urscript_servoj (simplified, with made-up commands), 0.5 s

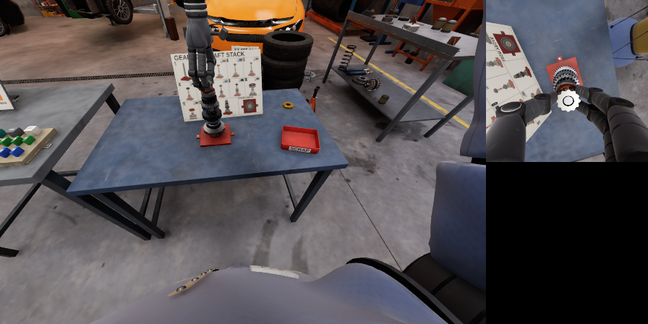R joints 137 6 -124 94 -58 47 15, 735 83 255, -4 1 -100, -95 31 4, 29, tips 0 -27 176, 15 24 178, -15 27 178. Torso joints 494. Base. Camera 133 -9 525, 63 -4 -77, -6 -100 0
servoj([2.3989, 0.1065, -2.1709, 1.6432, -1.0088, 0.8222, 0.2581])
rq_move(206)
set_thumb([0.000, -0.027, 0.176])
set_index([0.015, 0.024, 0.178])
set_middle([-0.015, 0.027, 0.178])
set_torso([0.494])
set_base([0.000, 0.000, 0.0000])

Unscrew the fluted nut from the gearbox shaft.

servoj([2.5060, 0.0117, -2.3370, 1.6601, -0.7701, 0.9043, -0.6863])
rq_move(230)
set_thumb([0.000, -0.002, 0.166])
set_index([0.015, 0.007, 0.172])
set_middle([-0.015, 0.008, 0.171])
set_base([0.000, 0.000, 0.0003])
